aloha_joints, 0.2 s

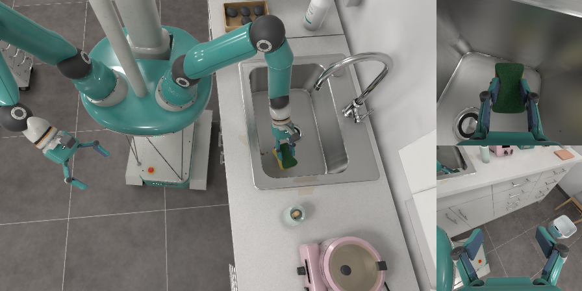R joints -19 7 118 32 31 94, 453 -5 1125, 35 67 -65, 93 -31 18, 96. L joints 78 20 130 114 32 13, 263 582 842, 59 27 -76, 41 -91 0, 39. Torso joints 536. Camera 646 341 1920, -35 -2 -94, -7 100 1
[1.369, 0.343, 2.262, 1.992, 0.554, 0.232, 0.41, -0.338, 0.118, 2.053, 0.560, 0.536, 1.648, 1.00, 0.536]

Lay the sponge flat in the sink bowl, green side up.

[1.388, 0.461, 2.239, 2.105, 0.608, 0.077, 0.40, -0.338, 0.118, 2.053, 0.560, 0.535, 1.648, 1.00, 0.536]
